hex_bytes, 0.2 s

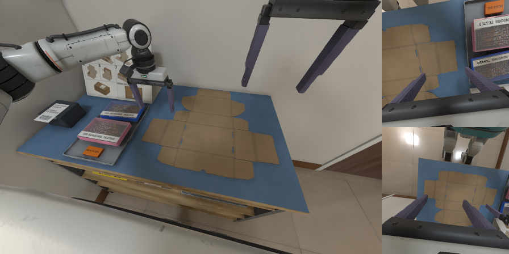R 191 160 267, 0 100 0, -98 0 21, 113. L -147 363 415, 0 100 0, -98 0 19, 128. Base. Head 12 50. Camera 478, 0 77 64, 100 0 0

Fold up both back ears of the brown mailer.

6E475C9E08008008006787907D58597F97EB804500800800800800800
